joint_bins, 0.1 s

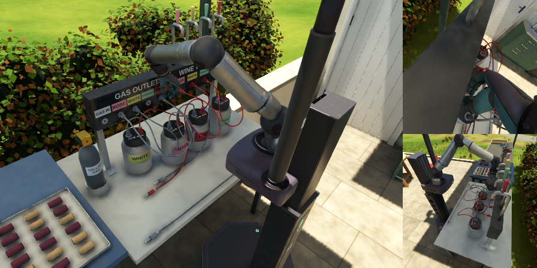R joints -42 49 -47 76 9 70 101, 599 71 330, 8 20 -98, -13 -97 -21, 7, tips 16 38 122, 23 61 124, 6 60 124, -10 40 63, -22 39 57. Torso joints 770. Base. Camera -287 766 993, 53 -57 -62, -70 -71 5

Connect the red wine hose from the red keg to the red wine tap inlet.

117 119 125 135 122 129 129 49 127 123 129 128 130 129 128 130 129 128 128 129 128 128 129 128 128 128 128
